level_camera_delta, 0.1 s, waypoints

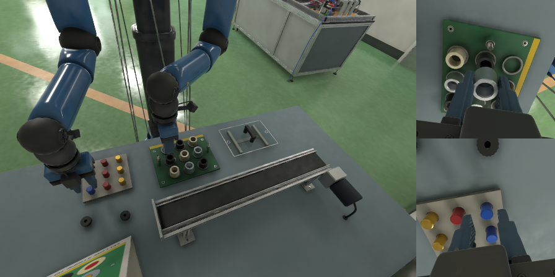R -297 550 249, 0 100 0, -92 0 -39, 32. L -76 500 379, 0 100 0, -39 0 92, 30. Base. Camera 614, 9 76 64, 99 -12 0

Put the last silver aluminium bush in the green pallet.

R500500500 L487506540500500501470 B500500500
